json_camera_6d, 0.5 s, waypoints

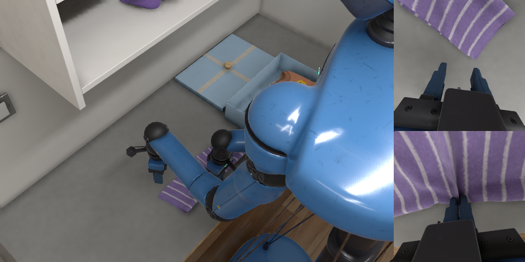R 78 169 1540, -2 61 79, 64 -60 48, 7. L -124 146 1456, -1 61 79, -18 78 -61, 46. Base. Camera 1333, 1 -61 -79
{"right": {"position": [0.078, 0.169, 1.540], "rotation": [-0.766, -0.519, 0.380, 0.643, -0.598, 0.479], "gripper": 0.007}, "left": {"position": [-0.124, 0.146, 1.456], "rotation": [0.984, 0.148, -0.100, -0.178, 0.776, -0.605], "gripper": 0.046}, "base": [0.000, 0.000, 0.000]}

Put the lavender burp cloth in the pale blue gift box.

{"right": {"position": [0.079, 0.170, 1.539], "rotation": [-0.755, -0.600, 0.264, 0.643, -0.602, 0.474], "gripper": 0.005}, "left": {"position": [-0.097, 0.127, 1.473], "rotation": [0.939, 0.279, -0.202, -0.345, 0.738, -0.580], "gripper": 0.046}, "base": [0.000, 0.000, 0.000]}
